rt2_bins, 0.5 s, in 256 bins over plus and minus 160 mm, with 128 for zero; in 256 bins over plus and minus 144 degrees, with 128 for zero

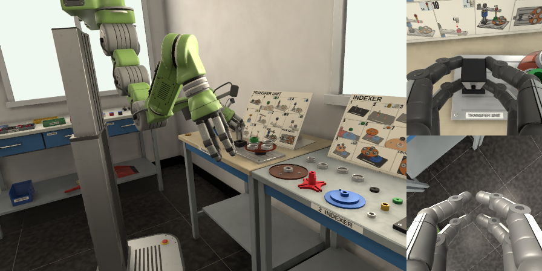R 315 -696 248, 29 -22 -93, -36 -93 10, 4, tips 18 -10 147, 18 10 147, -18 10 147, -18 -10 147. L 602 26 117, 68 18 -71, 26 -97 0, 24, tips 18 19 146, 18 -21 146, -18 -21 146, -18 20 146. Base. Camera 153 -1280 455, 19 95 -26, 97 -21 -8

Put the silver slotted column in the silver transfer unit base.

0 128 128 128 128 128 128 247 128 128 128 128 128 128 128 128 128 128 128 128 128 128 113 128 128 128 236 128 128 128 128 128 128 128 128 128 128 128 128 128 128 128
